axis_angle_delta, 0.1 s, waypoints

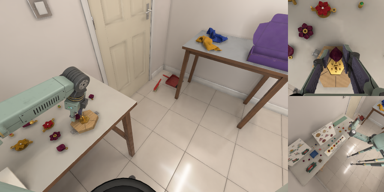R 719 127 56, 19 33 -93, 87 -49 1, 32. Base. Camera 231 -32 568, 66 -28 -70, -39 -92 0

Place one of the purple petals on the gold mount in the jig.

position: 0.0 0.0 -0.4; gripper: 3.0
base: 0.0 0.0 0.0
